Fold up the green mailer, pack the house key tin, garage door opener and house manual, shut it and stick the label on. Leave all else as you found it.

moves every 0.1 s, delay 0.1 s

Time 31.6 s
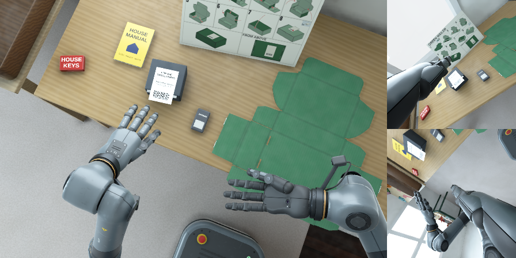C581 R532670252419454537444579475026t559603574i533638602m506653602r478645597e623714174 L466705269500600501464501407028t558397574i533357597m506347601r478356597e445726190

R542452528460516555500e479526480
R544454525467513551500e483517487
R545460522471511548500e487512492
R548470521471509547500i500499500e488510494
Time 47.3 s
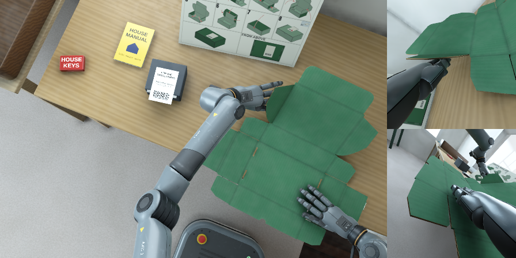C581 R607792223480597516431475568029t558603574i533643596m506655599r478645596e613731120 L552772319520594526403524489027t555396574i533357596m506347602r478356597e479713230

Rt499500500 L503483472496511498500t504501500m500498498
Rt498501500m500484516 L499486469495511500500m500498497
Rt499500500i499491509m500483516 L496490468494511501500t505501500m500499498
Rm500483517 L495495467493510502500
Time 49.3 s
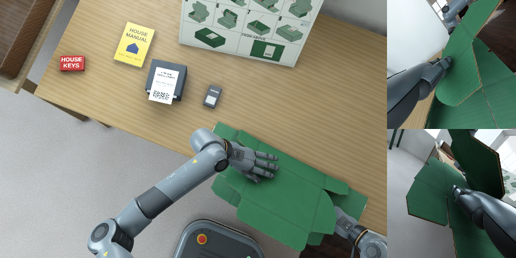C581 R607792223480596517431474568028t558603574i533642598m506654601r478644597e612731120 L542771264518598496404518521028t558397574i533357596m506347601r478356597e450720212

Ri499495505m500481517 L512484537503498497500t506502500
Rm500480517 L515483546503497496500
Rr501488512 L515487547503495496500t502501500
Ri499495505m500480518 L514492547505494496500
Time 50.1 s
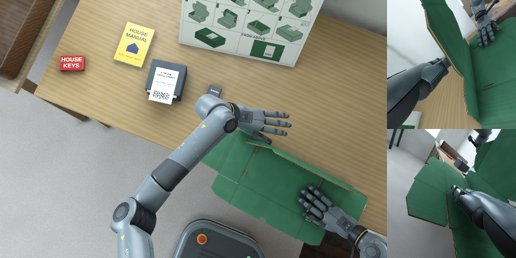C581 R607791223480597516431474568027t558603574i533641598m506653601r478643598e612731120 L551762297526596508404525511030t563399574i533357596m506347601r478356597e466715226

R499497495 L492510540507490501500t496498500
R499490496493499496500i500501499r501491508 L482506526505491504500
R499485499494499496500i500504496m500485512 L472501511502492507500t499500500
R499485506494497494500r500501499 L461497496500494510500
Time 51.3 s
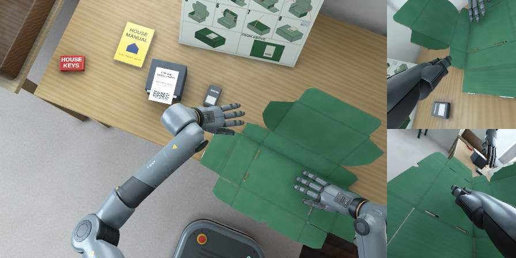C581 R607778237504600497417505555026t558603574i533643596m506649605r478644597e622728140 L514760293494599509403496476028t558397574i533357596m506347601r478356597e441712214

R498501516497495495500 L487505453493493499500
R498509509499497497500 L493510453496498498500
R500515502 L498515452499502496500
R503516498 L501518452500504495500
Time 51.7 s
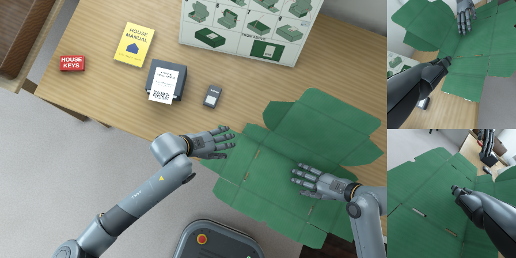C581 R606778243512599493413514548028t558603574i533643596m506653602r478644597e623726150 L508762272496600499406496467028t558397574i533357596m506347601r478356597e430711198

R505513497 L502519452500505495500
R505512496 L503519452501505495500
R506513496 L503519453501505495500
R507514496 L503520453501505495500
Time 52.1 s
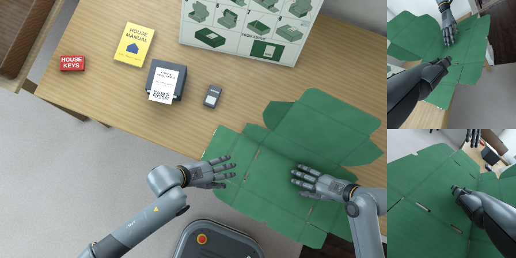C581 R608782243512599494413513548030t558603574i533643596m506657596r478644597e622726149 L509769251503600501404503473028t558397574i533357596m506347601r478356597e425710181

R508516495m500496506 L504520453501506495500
R509518494m500492510r500498503 L504520453501506495500
R509519494m500491511 L504518457501505495500
R508517494m500489514 L503512474
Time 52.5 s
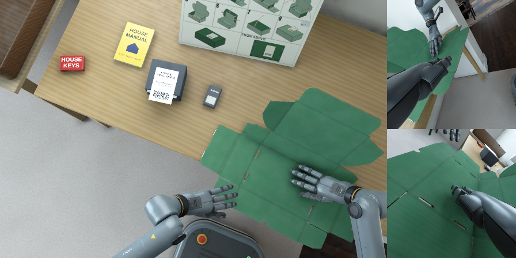C581 R609785242509600497413509548034t558603574i534647591m506661591r478648592e623726148 L511777230511599502402511482028t558397574i533357596m506347601r478356597e422707167

Rm500490513r501493508 L502506492
Rm500489514r501492509
Ri499494508m500488516r501492510
R506514495i499493508m500486517r501493508
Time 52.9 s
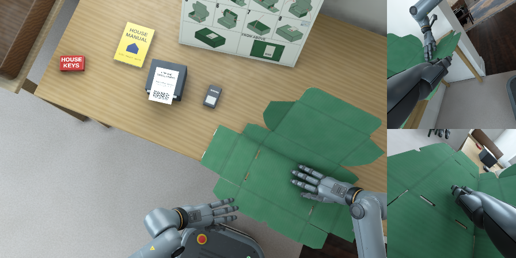C581 R609786242507600499412507548035t558603574i534647590m506661590r478648592e623726147 L512780223514599503402514484028t558397574i533357596m506347601r478356597e421706163

Ri499493509m500485518r501492509 L501501501
Ri499492510m500485518r501491510 L506505493500503499500
Ri499490512m500483519 L515512480500509498500
R506515495m500482520 L521519472500511498500e506509502
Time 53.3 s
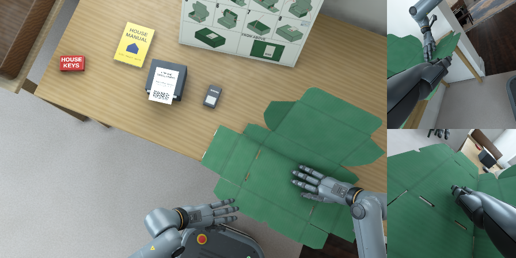C581 R609785242507600499412506548033t558603574i534646592m506660592r478647593e623726147 L512781221515599503402515486028t558397574i533357596m506347601r478356597e421706163

Rm500482520r501492509 L522524472499511498500e509512500
Ri499491510m500481520r501491509 L521530479500507497500
Ri499491509m500480520r501491509 L518539488500502497500
Ri499491509m500479521 L518539499499498497500
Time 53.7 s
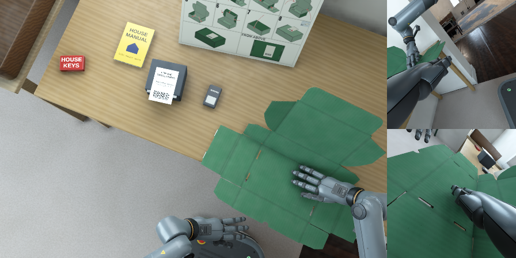C581 R609785242506600500412505548031t558603574i533644595m506657595r478645596e623726147 L521791210518598501402518500028t558397574i533357596m506347601r478356597e426711164

Ri499491509m500478521r501492509 L520531509499496498500
Ri499491509m500478521r501492509 L521522515500495498500
Rm500477522r501493507 L520514516500495499500
Rm500476522r501494506 L513502510500496500500
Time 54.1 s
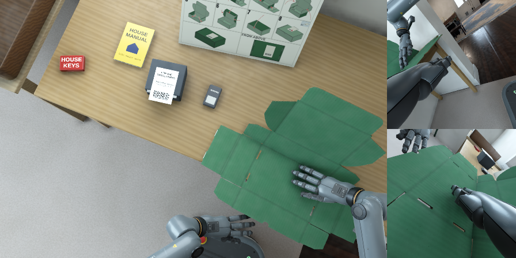C581 R609785242505600500412505548029t558603574i533642597m506656598r478643599e623726147 L529804212522598501403522495028t558397574i533357596m506347601r478356597e434720166

Rm500475522 L503487500500498500500
Rm500474522 L498476493500499501500
Ri499493507m500474523r501495505 L499470493500498503500e497493474
Rm500473523r501496504 L502468498499496505500
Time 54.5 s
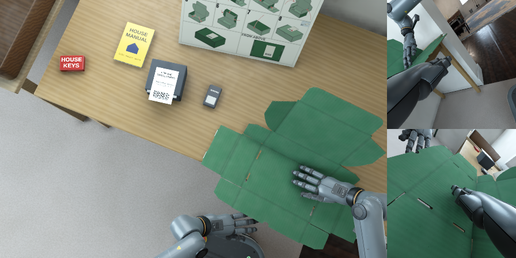C581 R609784242505600501412504548029t558603574i533642598m506655599r478642599e623726147 L531799212522598502403522492028t558397574i533357596m506347601r478356597e435720163

L505467502499494506500
Ri499494506m500472523r500497503 L508467507500494506500r500497498
L510468511500494506500r500496496
Rm500471524r500498503 L513471514499494507500
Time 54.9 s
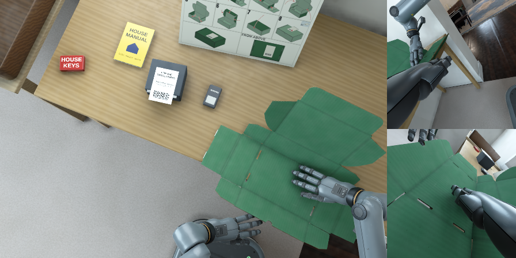C581 R609784242505600501412504548029t558603574i533641598m506655599r478642599e623726147 L532784212512599502402512484028t558397574i533357596m506347601r478358600e440721152

Ri499495506r500498502 L516476518499493507500r500498497
Ri499495505m500470524 L519481521499493507500r500497496
Rr500498501 L520488523498493508500r499495495e531521515
Rm500469525r500499501 L521496524497492508500r499494494
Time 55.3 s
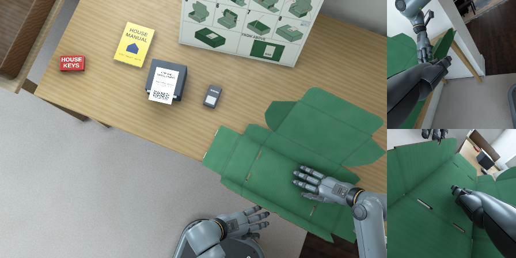C581 R609784242505600501412504548029t558603574i533642598m506655599r478642599e623726147 L537775217502600501403502475028t558397574i533357596m506347601r479360602e447727154

Ri499496504 L521505522497492508500r499494493
Rm500468525 L518508518498493507500r499494492
Rr500499501 L512507512498495505500r499495493
L507505506499497503500r499495493
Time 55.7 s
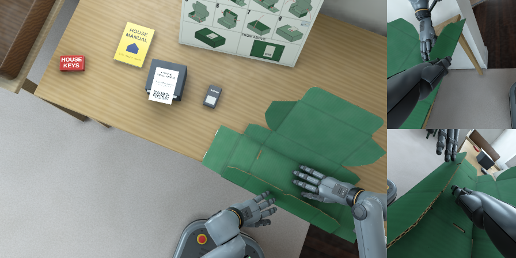C581 R609784242505600501412504548029t558603574i533642597m506655599r478643599e623726147 L544775225490599496407490464028t558397574i533357596m506347601r478357599e461734163

Ri499496504r500499500 L504504504
Ri499497504m500467525r500500499 Lr499495492
Rr500500501
Ri499497503r500499502 L503504504r499495492
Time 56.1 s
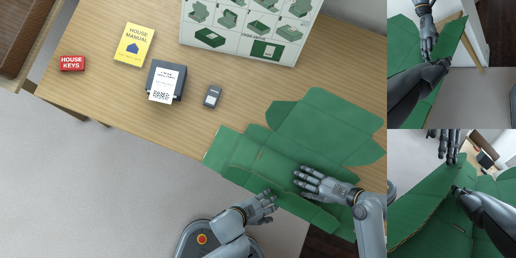C581 R609784242505600501413504548029t558603574i533642597m506655599r478643598e623726147 L544775226490599497408489463028t558397574i533357596m506347601r478356598e461734162

Rr500501500 L497502499499502499500
Rr500501499 L488497490501507494500r499496492
Ri500498503r500501498 L476495483502509491500
Rr500502497 L466498482502509490500
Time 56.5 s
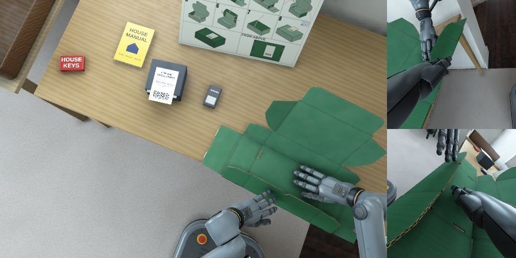C581 R609784242505600501412504548029t558603574i533642597m506655599r478644597e623726147 L542774224494600498406494467028t558397574i533357596m506347601r478353594e456732160

Ri500498503r500500499 L461499490502507492500
Rr500501498 L460497505501504494500r500501502e462472492
Ri500499501 L461494517500502495500r500503506e468475501
Ri500498502 L463491524500501496500r500503506e472477507
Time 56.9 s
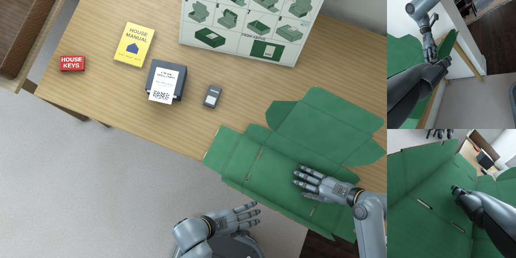C581 R609784242505600501412504548029t558603574i533642598m506655599r478643599e623726147 L523771220508600502403508478028t558397574i533357596m506347601r478353591e434717152

Ri500498501r500502497 L469492529500500495500e478483511
L477495533499499493500r500502502
Ri500499500r500502496 L489498537499497490500
Ri500499500r500502496 L501501542499496487500
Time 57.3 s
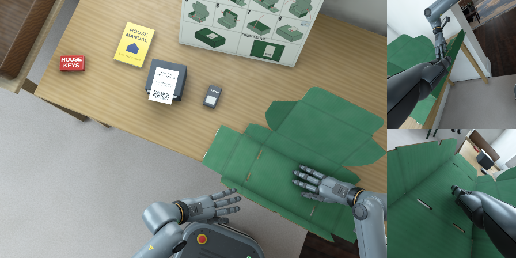C581 R609784242505600501412504548028t558603574i533641599m506654600r478643599e623726147 L511767233518598503404518477028t558397574i533357596m506347601r478356597e428713159

Ri500500499r500502495 L509504545498496486500
Ri500500499r500503494 L514505546498496485500
Ri500500498r500503495 L516505546498495484500e522522526
Ri500500497r500500501 L516505546498495484500
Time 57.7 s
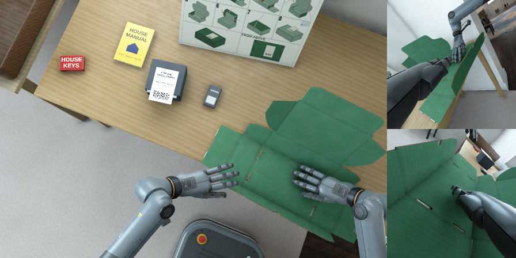C581 R609784242505600501412504548028t558603574i533641598m506654600r478645596e623726147 L514767249537593503411536472028t558397574i533357596m506347601r478356597e432718168

Ri500501496m500468525r500498504 L513504535498497488500
Ri500501496r500498504 L508502518499498494500
Ri500502495
Ri500501500 L501502500
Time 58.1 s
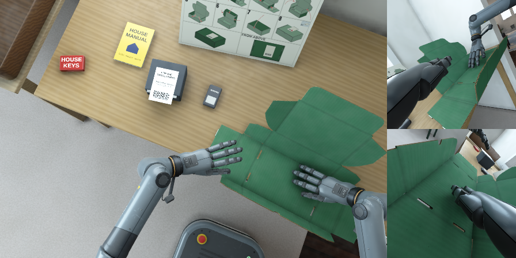C581 R609785242505600501412504548029t558603574i533642595m506655598r478645597e623726147 L519768263553585503420550467028t558397574i533357596m506347601r478356597e440725177

Ri500501500r500498502
Ri500501501r500497503
Ri500499503r500498502
Ri500498503r500500499 L501504503
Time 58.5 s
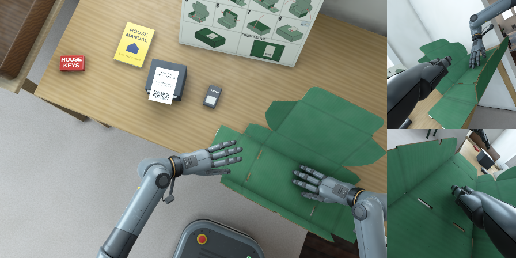C581 R609785242505600501412504548030t558603574i534644593m506656598r478644597e623727147 L519767263553585503420550466028t558397574i533357596m506347601r478356597e440725177

hold
L502503502
hold
Ri500499502
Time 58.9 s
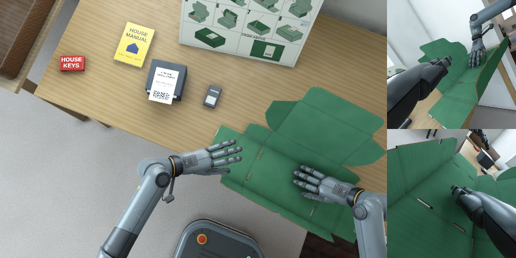C581 R609785242505600501412504548030t558603574i533643595m506656598r478644596e623727147 L519768264553585503420550466028t558397574i533357596m506347601r478356597e440725177

hold
Rr500500501 Lt507505503i500503504m500501501
Ri500498502 Lt522526516i499511512m500510509r500504505
Lt518556535i497525522m500522517r501512512
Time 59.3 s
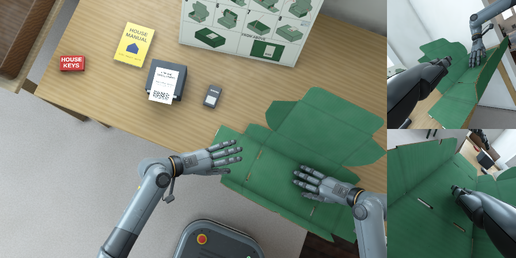C581 R609785242505600501412504548030t558603574i533644596m506656598r478644596e623727147 L519768263553585503420550466029t559398574i533358597m506347602r478356597e440725177

Lt489581545i497526520m500534519r503524519
Rr500501499 Lt444590533i497525515m500530513r503530518
Rr500499500 Lt442564515m500520507
Rr500499500 Lt461533500m500512502r501513505
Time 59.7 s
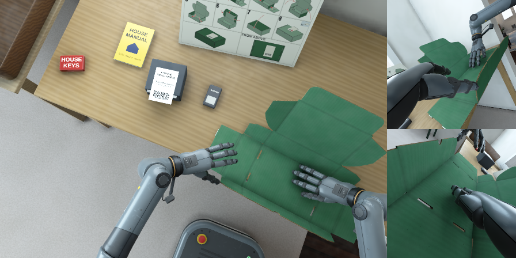C581 R609785242505600501412504548030t558603574i533643596m506655598r478645597e623727147 L519768263553585503420550466078t558478622i530386620m506381622r481380616e440725177

Lt486513497
Rr500500501 Lt495500500i500502501m500505500r500504501
Rr500500501 L506501508496495499500t497492501i499507502m500508500r501509501
Ri500498502 L511499517492489497500t498486501i499512501m500512500r501513500
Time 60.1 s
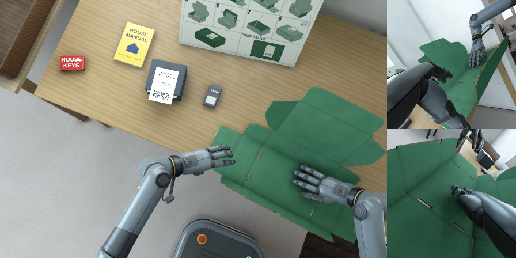C581 R609785242505600501412504548030t558603574i533643596m506655598r478645596e623727147 L519768263553585503420550466096t519511623i529394623m506393624r482393621e440725177

Rr500501499 L514498521490486496500t499487500i499512501m500512500r501512500
L514498521490485496500t500490500i499510500m500512500r501511500
Rr500499500 L514498521490484497500t500496500i499511500m500512500r501512500
Ri500498503 L514497521489484497500t500497500i500505500m500506500r500505500
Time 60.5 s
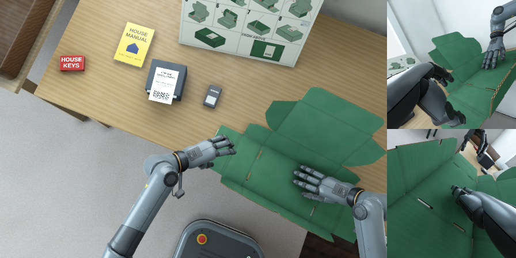C581 R609785242505600501412504548030t558603574i533643596m506655598r478646596e623727147 L524766271557582502432549446071t517495624i528408625m506407625r483408621e444727179

Rr500499500 L514497521490485496500t500489500i500502500m500501500r500503500
L514498521490485496500t500499500m500501500r500501500
Ri500498502 L514498521489484496500t500498500i500504500m500504500r500504500
Ri500499501 L515497521490484496500i500503500
